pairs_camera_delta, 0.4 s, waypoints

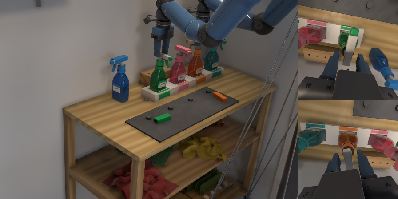R 249 -287 1976, -7 89 44, -47 36 -81, 42. L 53 -211 1791, -7 89 45, -70 27 -66, 42. Base. Camera 828, 7 -89 -45

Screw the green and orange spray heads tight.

R: position x=+1 y=-14 z=-7 rotation rx=+2.7 ry=-32.5 rz=-16.3 | L: position x=+1 y=-14 z=-6 rotation rx=+2.6 ry=-32.6 rz=-16.0 | base forward=+0 left=+0 turn_left=+0.0
